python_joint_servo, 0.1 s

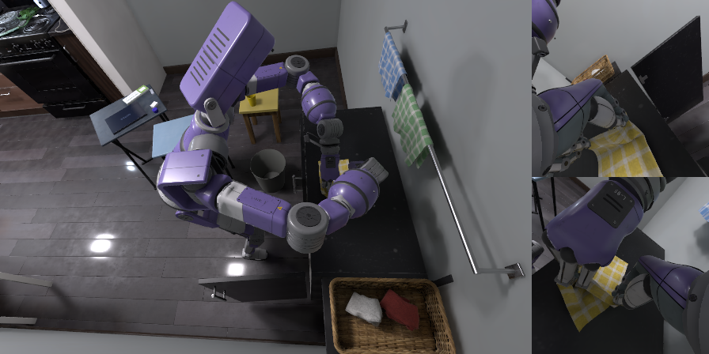R joints 120 31 -108 82 118 -52 -51, 538 -52 879, 0 -12 -99, 0 99 -12, 0, tips 16 41 124, 23 49 125, 4 45 125, -13 47 122. L joints 107 32 -96 104 97 -40 -27, 437 -57 879, -1 -13 -99, 1 99 -13, 0, tips 12 -43 125, 22 -46 124, 4 -51 126, -13 -47 122. Torso joints 404. Base. Camera 349 -537 1750, -14 52 -84, 99 3 -15
right.servo_j([2.095, 0.535, -1.883, 1.428, 2.060, -0.901, -0.888])
right.gripper.move(0.000)
right.move_thumb(0.016, 0.041, 0.124)
right.move_index(0.023, 0.049, 0.125)
right.move_middle(0.004, 0.045, 0.125)
right.move_ring(-0.013, 0.047, 0.122)
left.servo_j([1.872, 0.560, -1.672, 1.813, 1.697, -0.696, -0.479])
left.gripper.move(0.000)
left.move_thumb(0.012, -0.043, 0.125)
left.move_index(0.022, -0.046, 0.124)
left.move_middle(0.004, -0.051, 0.126)
left.move_ring(-0.013, -0.047, 0.122)
torso.move(0.404)
base.move(0.000, 0.000, 0.000)

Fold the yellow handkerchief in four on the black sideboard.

right.servo_j([2.067, 0.573, -1.868, 1.428, 2.067, -0.899, -0.936])
right.move_thumb(0.017, 0.062, 0.115)
right.move_index(0.019, 0.035, 0.119)
right.move_middle(0.005, 0.041, 0.123)
left.servo_j([1.871, 0.508, -1.687, 1.784, 1.658, -0.693, -0.435])
left.move_thumb(0.017, -0.067, 0.115)
left.move_index(0.020, -0.035, 0.120)
left.move_middle(0.005, -0.043, 0.123)
left.move_ring(-0.013, -0.047, 0.121)
